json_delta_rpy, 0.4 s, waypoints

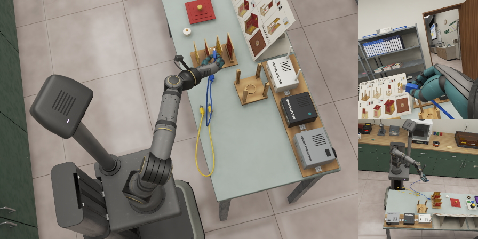R 441 369 375, 43 77 -47, 90 -42 14, 6, tips 13 29 104, 20 48 105, 6 49 105. Base. Camera 234 -358 1705, 2 37 -93, 97 -24 -8

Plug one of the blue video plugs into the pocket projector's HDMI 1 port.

{"arm": {"position": {"x": 12.6, "y": -21.5, "z": 109.3}, "rotation": {"roll": 6.2, "pitch": 6.4, "yaw": -7.4}, "grip": 0.00, "thumb": {"thumb_x": 1.9, "thumb_y": 14.6, "thumb_z": -5.2}, "index": {"index_x": -1.4, "index_y": -6.4, "index_z": -2.4}, "middle": {"middle_x": -0.7, "middle_y": -7.0, "middle_z": -3.1}}, "base": {"forward": 0.0, "left": -0.1, "turn_left": 0.0}}
